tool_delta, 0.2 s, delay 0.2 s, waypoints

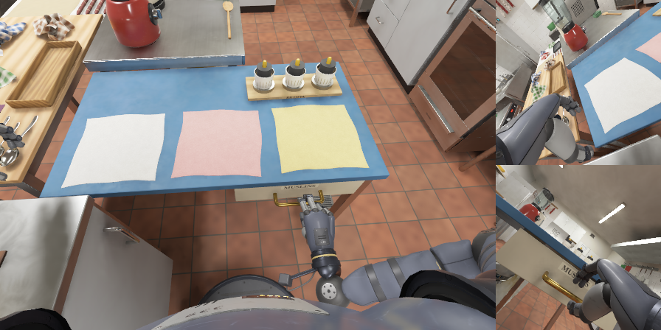R 157 634 251, -6 64 77, -5 -77 64, 32, tips 15 23 124, 23 70 125, 6 70 125, -10 41 66, -21 39 60. L -501 407 271, 0 100 0, 17 0 -99, 66, tips 15 -6 125, 23 -87 125, 6 -88 126, -10 -40 66, -22 -39 60. Base. Head -5 58. Camera 1428, 0 85 53, 100 0 0

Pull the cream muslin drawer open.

R500499528501500500501t500500500i500501500m500500500r500500499l500500500 L499500500500500500501t500500500i500499500m500500500r500500500l501500499 B499500500 E502498
